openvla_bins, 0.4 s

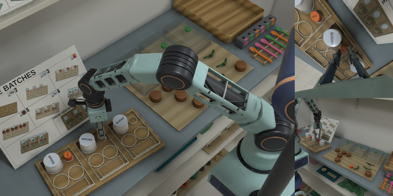R -175 124 1400, 1 62 78, -21 -76 61, 27. Base. Camera 1251, 0 -62 -79

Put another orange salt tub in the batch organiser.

128 136 138 128 128 128 41 128 128 128
